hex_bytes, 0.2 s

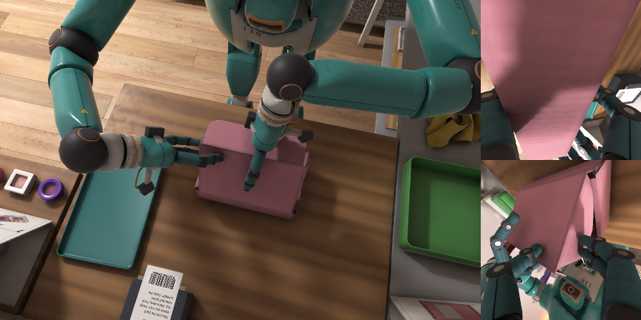R -80 647 291, 74 62 26, -65 54 54, 57, tips 0 -38 145, 12 36 146, -12 36 146. L 20 667 281, -22 96 -19, -19 -23 -95, 99, tips 0 58 146, 12 -59 146, -12 -57 146. Base. Camera 817, -1 92 39, 100 1 0

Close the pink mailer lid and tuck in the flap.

8008008008008008008EF8008008008008008008008008007D37EA6398FC7A3846394800800800800812803800800800800800800
